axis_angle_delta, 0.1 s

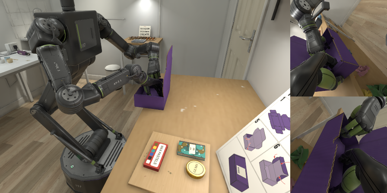R 482 -35 795, 43 -7 -90, 23 97 4, 81, tips 10 -2 124, 18 94 125, 4 94 125, -13 94 122, -28 96 107. L 442 104 814, 27 -1 -96, 1 100 -1, 4, tips 15 -37 124, 23 -56 124, 6 -56 124, -10 -43 56, -22 -41 51. Base. Camera 636 -812 1241, -24 84 -48, 97 26 -1

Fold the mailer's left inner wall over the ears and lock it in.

right position: -0.2 -0.2 -1.2; rotation: -0.30 0.86 0.41 1.2; gripper: 7.9; thumb: 0.5 0.3 0.1; index: 0.4 0.0 0.1; middle: 0.0 0.0 0.0; ring: 0.0 0.0 0.0; little: 0.0 0.0 0.0
left position: 0.0 0.0 -0.4; rotation: 0.01 1.00 0.00 5.8; gripper: 0.0; thumb: 0.1 -2.9 -1.3; index: -0.1 0.9 -0.4; middle: -0.1 1.5 -0.8; ring: 0.0 0.0 0.0; little: 0.0 0.0 0.0
base: 0.0 0.0 0.0
